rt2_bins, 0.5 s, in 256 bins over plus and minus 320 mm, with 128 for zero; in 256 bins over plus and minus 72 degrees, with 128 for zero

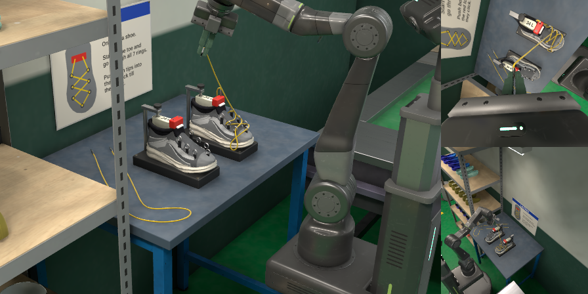R 455 26 341, 35 3 -94, -80 -51 -32, 4. Base. Camera -530 1361 859, 51 -74 -44, -82 -58 3

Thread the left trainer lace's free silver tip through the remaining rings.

0 130 134 131 121 131 144 255 128 128 128
